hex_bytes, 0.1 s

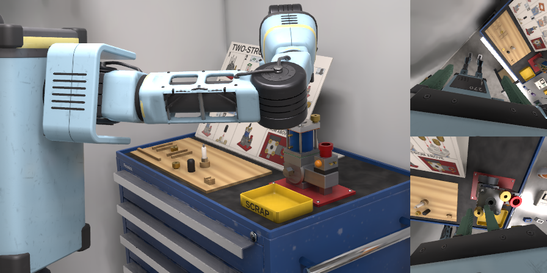R 162 384 1397, 0 100 0, 83 0 -56, 26. L -305 80 1588, 0 100 0, 93 0 -38, 110. Base. Camera 558, -2 29 96, 100 6 0

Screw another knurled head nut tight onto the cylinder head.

800800800800800800E8F800800800800800800000800800800
